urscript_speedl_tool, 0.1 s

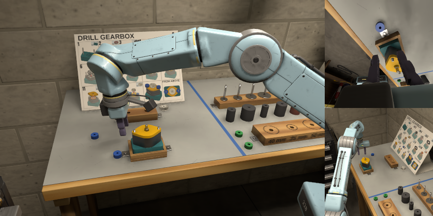R -104 401 567, 11 99 0, 3 0 100, 35. Base. Camera 506, 1 50 87, 100 -1 0

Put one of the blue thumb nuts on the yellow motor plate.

speedl(in_tool([0.077, -0.003, 0.138, 0.09, -0.13, 0.24]), a=5)
rq_move(131)
set_base([0.000, 0.000, 0.00])
